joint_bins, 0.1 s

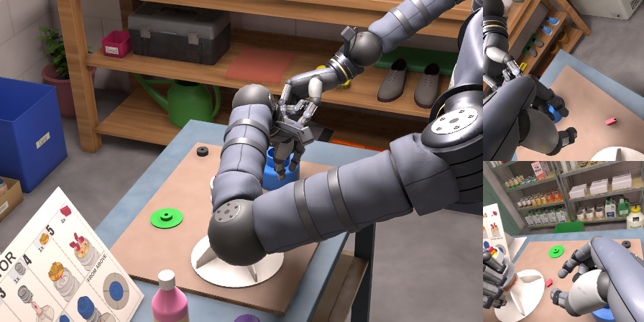R joints 93 83 -126 118 -3 7 140, 451 -230 201, 1 82 -57, 100 -1 0, 7, tips 15 31 124, 15 63 125, 7 43 74, -10 40 66, -21 39 60. L joints 64 18 -77 100 82 -63 -37, 420 -90 172, 11 -5 -99, 32 95 -1, 8, tips 16 -31 124, 15 -64 126, 7 -44 74, -10 -40 66, -21 -39 59. Torso joints 709. Base. Camera 17 1151 1040, 31 -78 -54, -94 -35 -4

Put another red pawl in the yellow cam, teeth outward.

128 128 128 128 128 128 128 21 128 128 128 128 128 128 128 128 128 128 128 128 128 128 128 120 130 122 132 113 138 122 21 128 128 128 128 128 128 128 128 128 128 128 128 128 128 128 128 128 128 128
